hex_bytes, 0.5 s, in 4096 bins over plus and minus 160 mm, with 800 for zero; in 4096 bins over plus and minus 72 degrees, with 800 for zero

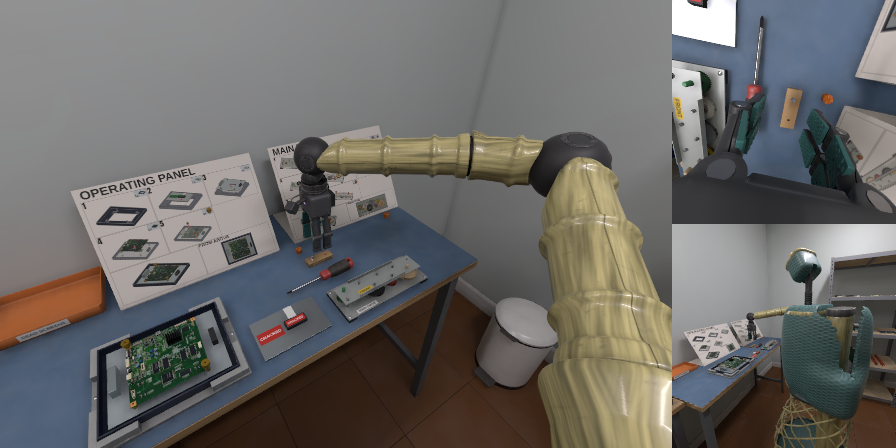R -52 504 644, 0 100 -1, -44 1 90, 56. Base. Head -20 35. Camera 605, 0 58 81, 100 0 0

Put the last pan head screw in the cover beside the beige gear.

7F68759518097FE7FD804800800800800800
